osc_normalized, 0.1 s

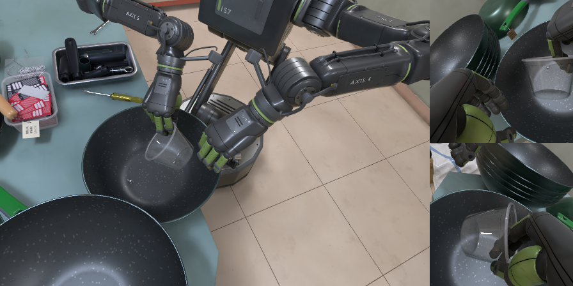R 498 30 159, 6 21 -97, 98 15 10, 0, tips 14 40 124, 23 54 125, 6 54 125, -10 43 56, -22 42 51. L 534 170 232, 0 -1 -100, -82 57 0, 26, tips 15 -26 124, 21 -67 125, 4 -67 125, -12 -68 121, -28 -70 109. Camera 849 244 750, -53 -15 -83, -48 86 16

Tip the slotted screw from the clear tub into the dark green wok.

[-0.001, -0.023, 0.024, -0.104, -0.027, 0.000, 1.00, 0.000, 0.000, 0.000, 0.000, 0.000, 0.000, 0.000, 0.000, 0.000, 0.000, 0.000, 0.000, 0.000, 0.000, 0.000, 0.000, 0.000, 0.000, 0.000, 0.000, 0.000, 0.46, 0.000, 0.000, 0.000, 0.000, 0.000, 0.000, 0.000, 0.000, 0.000, 0.000, 0.000, 0.000, 0.000, 0.000, 0.000]
